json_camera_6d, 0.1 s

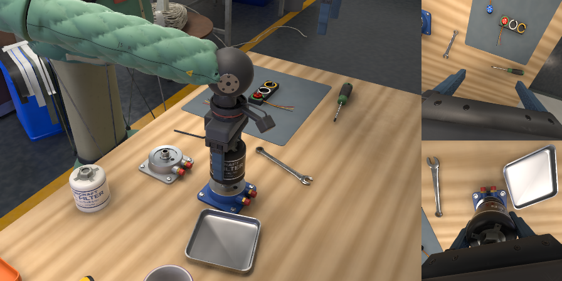R 34 45 809, 1 80 60, -43 55 -72, 75. L 286 -290 932, 1 79 61, 46 -54 70, 110. Camera 624, -1 -80 -61
{"right": {"position": [0.034, 0.045, 0.809], "rotation": [0.903, 0.254, -0.346, -0.429, 0.548, -0.718], "gripper": 0.075}, "left": {"position": [0.286, -0.290, 0.932], "rotation": [-0.886, -0.278, 0.372, 0.464, -0.541, 0.702], "gripper": 0.110}}

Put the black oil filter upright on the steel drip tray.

{"right": {"position": [0.033, 0.054, 0.781], "rotation": [0.884, 0.278, -0.376, -0.468, 0.537, -0.702], "gripper": 0.064}, "left": {"position": [0.286, -0.290, 0.932], "rotation": [-0.886, -0.278, 0.371, 0.464, -0.541, 0.701], "gripper": 0.110}}
